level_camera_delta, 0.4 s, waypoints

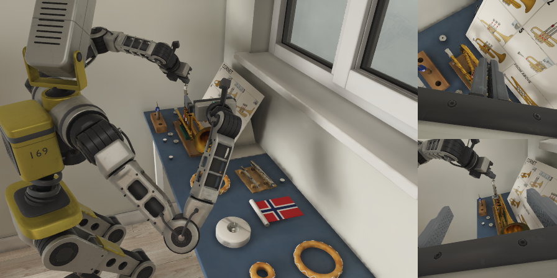R 1 415 933, -26 7 96, 97 -2 26, 110. L -83 499 1290, 35 71 61, 86 0 -50, 4. Base. Camera 763, 1 52 86, 100 -2 0

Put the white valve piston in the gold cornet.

R499500501 L508525493500496499496 B500500500
